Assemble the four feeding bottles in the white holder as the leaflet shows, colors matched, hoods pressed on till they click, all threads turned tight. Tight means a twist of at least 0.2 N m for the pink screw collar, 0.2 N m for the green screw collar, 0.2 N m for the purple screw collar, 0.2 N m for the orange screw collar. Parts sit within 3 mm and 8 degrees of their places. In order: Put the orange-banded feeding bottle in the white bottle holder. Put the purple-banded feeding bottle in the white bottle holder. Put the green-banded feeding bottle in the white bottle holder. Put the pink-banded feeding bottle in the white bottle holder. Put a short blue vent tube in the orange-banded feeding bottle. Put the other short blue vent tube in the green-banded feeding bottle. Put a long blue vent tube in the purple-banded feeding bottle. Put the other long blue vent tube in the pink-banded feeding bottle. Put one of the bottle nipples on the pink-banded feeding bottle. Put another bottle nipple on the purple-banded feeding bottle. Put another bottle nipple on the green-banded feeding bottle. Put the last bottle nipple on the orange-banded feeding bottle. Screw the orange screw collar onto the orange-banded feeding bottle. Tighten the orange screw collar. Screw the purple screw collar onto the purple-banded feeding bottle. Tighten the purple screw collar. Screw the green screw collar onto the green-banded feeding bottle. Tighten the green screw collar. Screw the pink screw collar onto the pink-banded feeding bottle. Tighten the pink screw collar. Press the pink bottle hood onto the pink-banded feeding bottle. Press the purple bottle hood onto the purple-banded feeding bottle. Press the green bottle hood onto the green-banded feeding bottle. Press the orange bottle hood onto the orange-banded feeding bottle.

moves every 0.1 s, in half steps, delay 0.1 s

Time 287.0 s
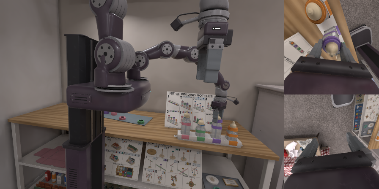C511 R543512348501600500519500598094e487421372 L627584480500600500417500444057e573484475

L497498499500612500500
L497500499500610500500
L497500499500610500500
L497500499501612502500
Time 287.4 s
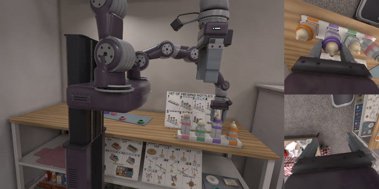C511 R543512348501600500519500598094e487421372 L627585480500600500402500522057e573484476

L497500499501612502500
L497500499500612500500
L497500499500612500500
L497500499500612500500
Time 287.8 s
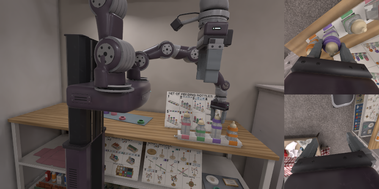C511 R543512348501600500519500598094e487421372 L627585480500600500441500581057e573484475

L497500499501612502500
L497500499501612502500
L497500499500612500500
L496500500500612500500
